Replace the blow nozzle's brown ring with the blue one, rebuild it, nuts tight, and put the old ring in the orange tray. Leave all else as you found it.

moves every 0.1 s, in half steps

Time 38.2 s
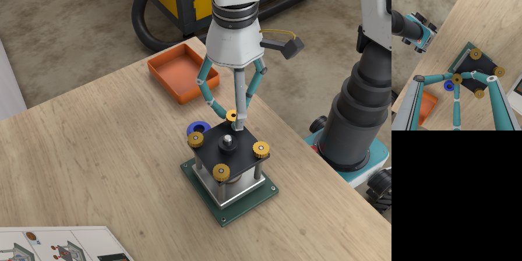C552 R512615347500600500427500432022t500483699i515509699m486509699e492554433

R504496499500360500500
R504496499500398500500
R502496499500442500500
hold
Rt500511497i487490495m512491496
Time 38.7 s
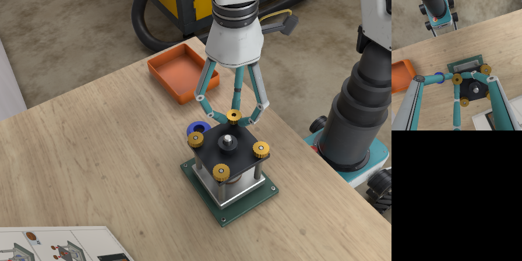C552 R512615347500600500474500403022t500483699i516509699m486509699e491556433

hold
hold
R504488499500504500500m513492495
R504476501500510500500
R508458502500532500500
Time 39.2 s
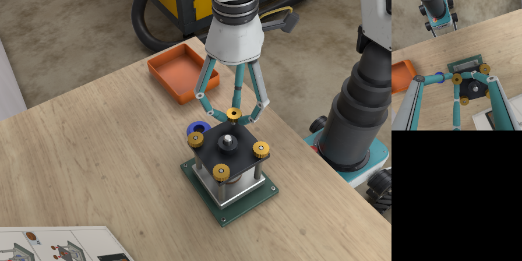C552 R512613347500600500471500404022t500483699i516509699m485508699e491555432

R513450505500556500500
R525460515500578500500
R535482525500594500500
R544508532500606500500e496486524
R546528532502614500500t500512496i486490494m514491495e495490528
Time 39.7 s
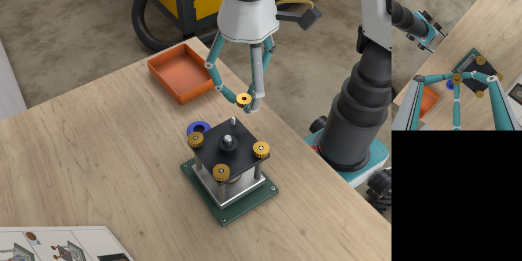C552 R518609351500600500423500437022t500483699i516509699m485508699e492551435

R544542532502620500500t500514496i484488493m516490494e495496521
R542546529500626500500t500516495i482487492m518489493e495498521
R540554529500630500500i481487491m519488492e493504521
R537556526500632500500e496500517
R535560523500632498500e497500514
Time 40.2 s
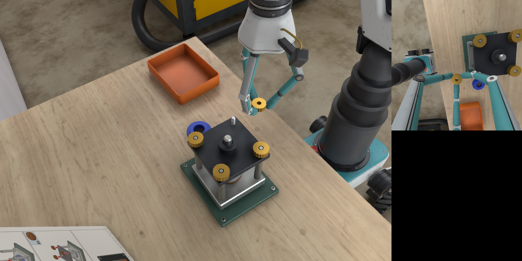C552 R525619357500600500402500520022t500483699i515509698m485508699e491549439

R534558521500630500500e497500512
R532562520500628500500e496506509
R528564519500624500500e496506507
R525564517500618500500
R523564516500610500500
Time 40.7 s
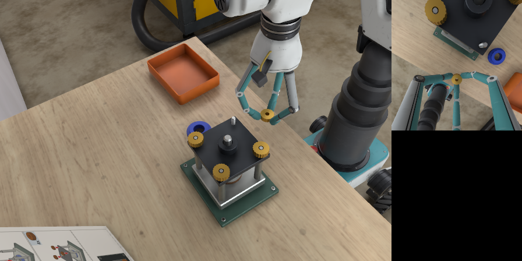C552 R531632361500600500452500588021t500483699i515509698m485508699e491549440

R520566511500600500500
R515566508500588500500
R509554504500562500500
R505540503500536500500t500514496i485489494m515490494
R504522499t500511497i488490495m512492495
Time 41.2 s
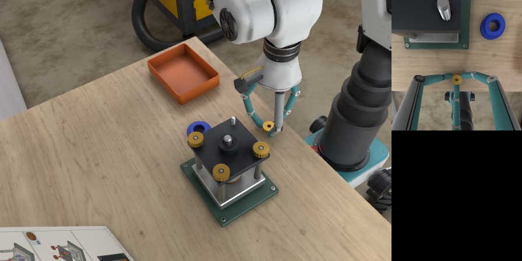C552 R533644363500600500499500600022t500483699i515509699m485508699e490553438

hold
hold
Rt500512496
hold
hold
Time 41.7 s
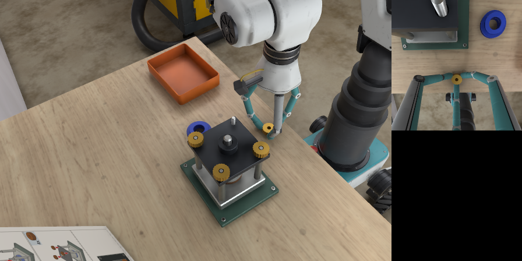C552 R533645363500600500500500600022t500482699i516508699m485508699e490553438

Rt500506499i494495498m506496498
R502498500t500500501i499500500m500499500
Rt500499500i501500500m499500500
Rt500499500i501501500m499501500
Rt500498499i502501500m498501500
Rt500497500i502501500m498501500
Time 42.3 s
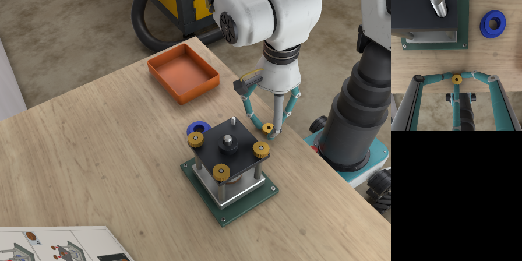C552 R533645363500600500500500600027t500480700i518510699m483509699e490553438

Rt500494500i505503500m495503500
Rt500495500i504502500
hold
Rm498502500
R502494499m499501500
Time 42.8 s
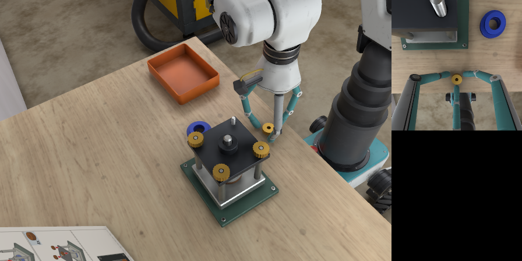C552 R533645363500600500500500600038t500474700i522512699m478512699e490553438

R502486499i500501500
R502466499500514500500e505480505
R502438499500538500500e509458513
R498412491500564500500
R490396481500584500500
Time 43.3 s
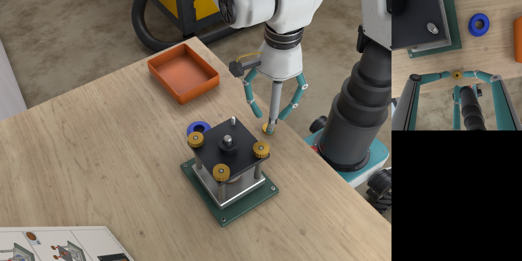C552 R532635362500600500522500597039t500474700i522513699m478513699e492548439

R482392467500598500500
R475394452502608500500
R470400441502616500500
R463408433502622500500e539442469
R457418425500628500500e543446461
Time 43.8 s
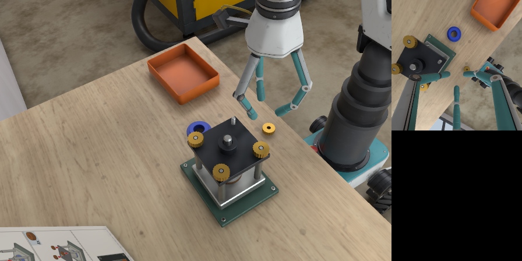C552 R526615352500600501585499553039t500474700i522513699m478513699e498535436

R452426420500632502500
R450434413500632502500
R447442408500632502500
R443452405500630502500
R442466403500626502500
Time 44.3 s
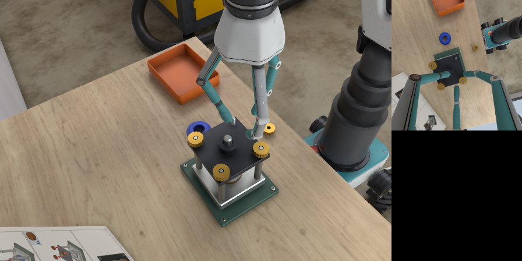C552 R515603334501600501593500464039t500474700i522513699m478513699e507528424

R445488408500622502500
R453516418500616502500
R466546440498606501500
R480572464498596501500
R492576483498576501500
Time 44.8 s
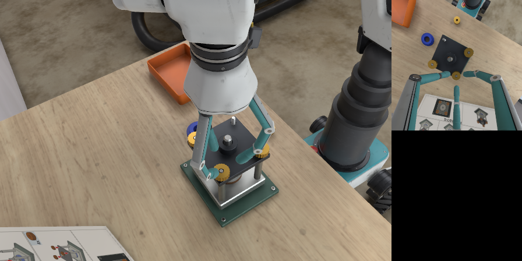C552 R506610320501600500542500409039t500474700i522513699m478513699e513533410

R499564496500552502500
R502540499
R502520500
hold
hold
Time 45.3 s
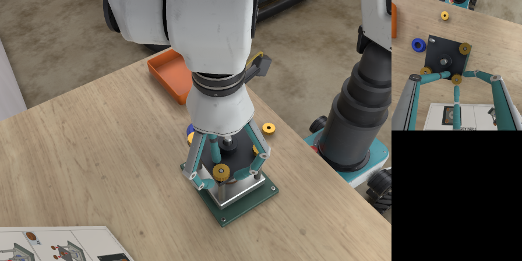C552 R506617320500600500526500403039t500474700i522513699m478513699e512535409

hold
R504498499
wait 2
Rt500506500i496497500m505498500
R502498499500498500500t500511500i491495500m509495500
R502498499500494500500t500504499i495497499m505497499
R502498500500488500500t500501500i500500501m500499500
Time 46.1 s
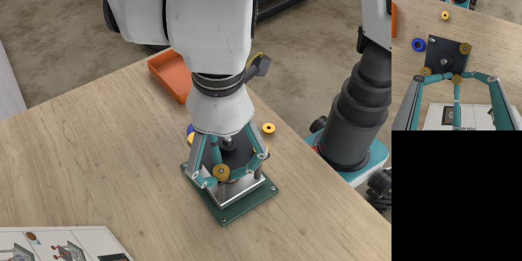C552 R506617320500600500527500404025t500481700i516510699m483510699e512535409

R502498499500476500500t500504499i498499499m503498499
R502498500500458500500t500511498i489494497m511494497
R504498499500426500500t500517495i481489493m519489493
R504498499500396500500t500518494i480488492m521488492e492516498
R504498499500376500500i482488493
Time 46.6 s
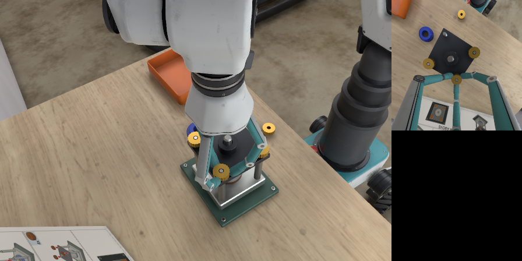C552 R506617320500600500560500420022t500483699i514509699m484508699e511537409

R504498499500366500500m521489492
R504498499500362500500
R504498499500362500500
R504498499500362500500
R504498499500360500500
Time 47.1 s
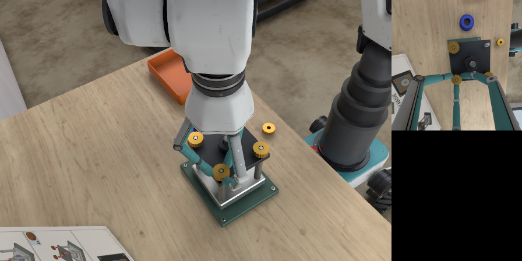C552 R506617320500600500600500503022t500483699i514509699m485508699e509541409

R504498499498360500500
R504498499500360500500e492518500
R504498499500362500500
R504498499500360500500
R504498499500360500500
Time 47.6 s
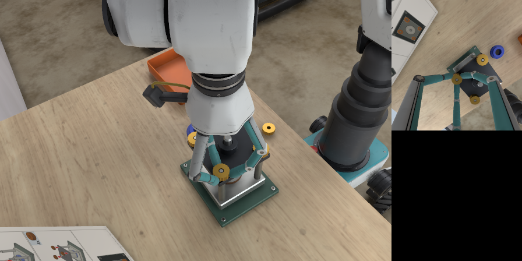C552 R506617320500600500554500584022t500483699i515509699m485509699e507544409

R504498499500360500500
R504498499500362500500t500514496i484489494m517490494
R504498501500362500500t500515495i482488493m519489493
R504498501500362500500t500516495i481487492m519488492
R504498501500360500500t500514495i484489493m517490493e496512501
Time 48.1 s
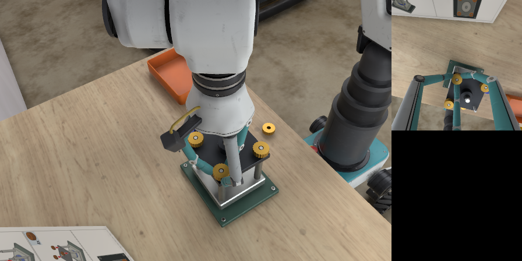C552 R506617320500600500461500592022t500483699i515509699m485509699e505548409

R504498501500360500500t500512496i486490494m514491494
R504498499500360500500t500511497i487491495m513492495
R502498499500360500500
R502498500500360500500m514491495
R502498500500362500500
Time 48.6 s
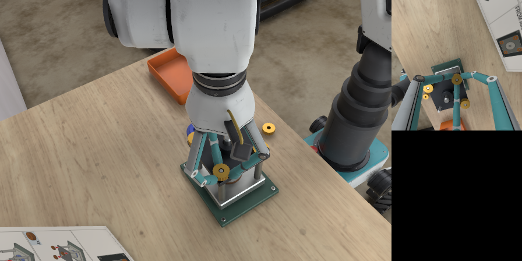C552 R506616320500600500402500518022t500483699i515509699m484509699e505550409

R502498499500362500500
R502498499500362500500
R502498499500360500500
R504498499500360500500e499510496
R504498499500368500500t500512496m516492494
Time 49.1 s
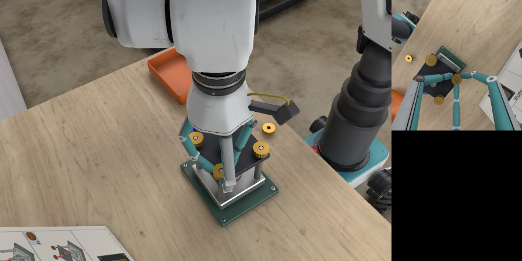C552 R506616320500600500430500429022t500483699i515509699m484508699e504553409

R504498499500404500500
R502498499500446500500t500513496i486490495m517491494
Rt500515495i484489494m519490493
Rt500516495i482488493m521489492
Rt500517494
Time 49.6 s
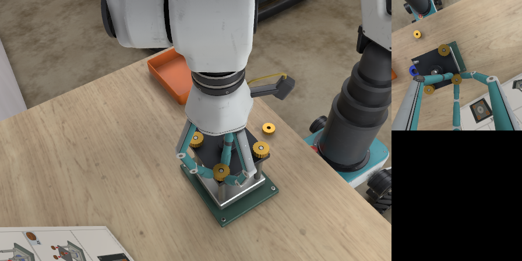C552 R506616320500600500465500406022t500483699i514509699m484508699e504553409

hold
R504498499500502500500t500508498i491494497m511494497
R502498499500508500500t500500501i500500501m500500501
R502498499500538500500t500499500i501500500m499500500
R502498500502582500500t500499500i501501500m499501500
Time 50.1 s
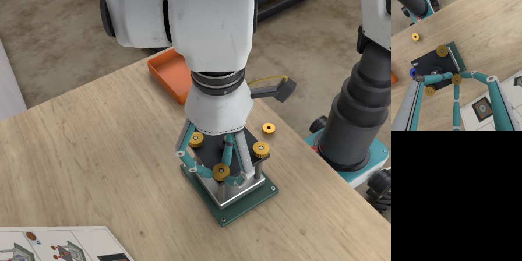C552 R506616320500600500455500411025t500481700i516509699m483509700e504553409

R504500501502622500500t500498499i501501499m498501499
R504498501500644500500t500498499i502502499m498501499
R504498501500654500500t500495500i504503500m496502500e502490500
R502498500500658500500t500496500m497502500
R502498499500660500500i503501501
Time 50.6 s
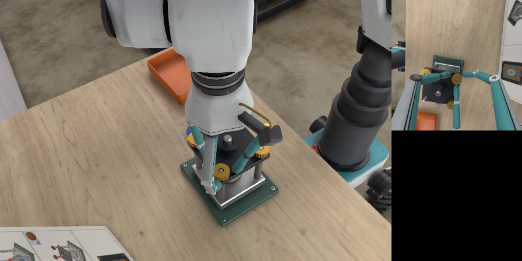C552 R506616320500600500400500491035t500476699i520512699m479512699e504551409

R502498499500660500500
R502498499500658502500
R502498500500658500500e505484497
R504498501500658500500
R504498501500660500500
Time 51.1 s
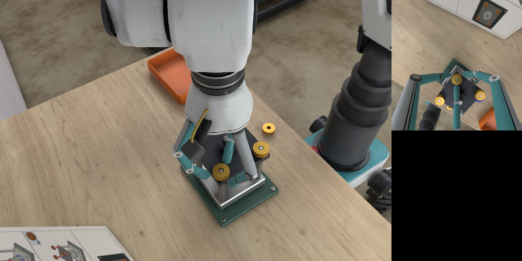C552 R506616320500600500448500585036t500475699i521512700m479512699e505548410

R504498499500660500500
R502498499502660500500
R502498499502658500500
R502498500500658500500e511482497
R504498501500658500500
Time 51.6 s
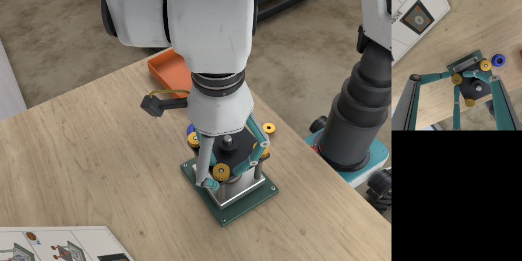C552 R506616320500600500554500584036t500475699i521512700m479512699e506545409

R504498501500660502500
R504498499500660500500
R504498499500658500500
R502498499500658500500
R502498500500658500500
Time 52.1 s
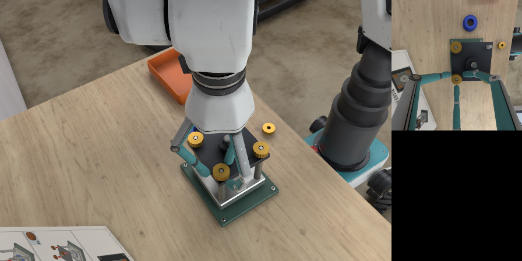C552 R506616320500600500599500489036t500475699i521512700m479512699e508540410

R502498499500660500500
R502498500500660500500e516478494
R502498500500660500500
R502496500500658500500
R504498501500632500500
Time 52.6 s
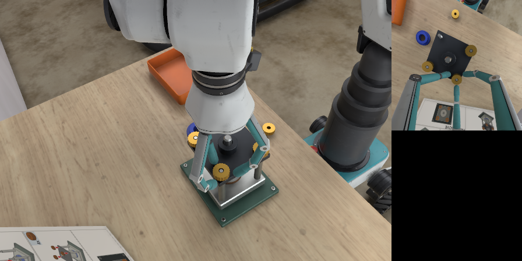C552 R506616320500600500534500406036t500475699i521512700m479512699e512535410

R502498499500584500500
R502498499500542500500
R502498499
hold
hold
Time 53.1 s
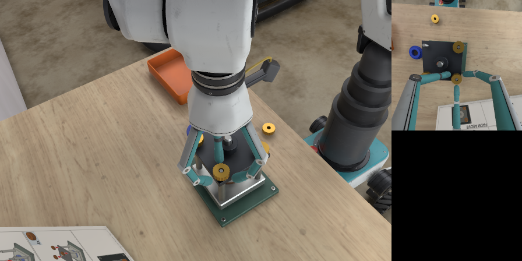C552 R506616320500600500508500400036t500475699i521512700m479512699e513534409

hold
R504498501500496500500t500502501i497499500m502499501
R504498501500490500500t500507501i495497500m506497501
R504498501500476500500t500505500m504498500
R502498500500458500500t500506500i496497500m505497500
R502498500500426500500t500503499i499499499m502499499
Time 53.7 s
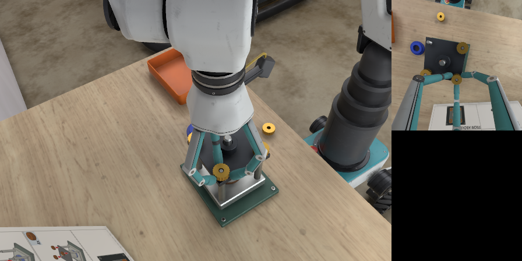C552 R506616320500600500523500403025t500481700i516510700m483509700e512534410

R502498499500394500500t500507498i493496497m509495497
R504498499500372500500t500511496i487492495m514493495
R504498499500360500500t500513496i485491495m517492494
R504496499500358500500i486491495
R504498499500356500500t500513495i485490494m518492493
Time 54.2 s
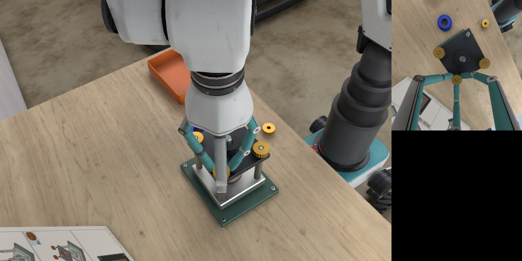C552 R506616320501600500591499458022t500483699i515509699m484508699e509539410

R504496499500356502500t500515495i483489494m520490493e493518494
R504496499500356502500t500516494i481488492m521489491
R504496499500356502500m521489492
R504498499500356500500
R504496501500356500500
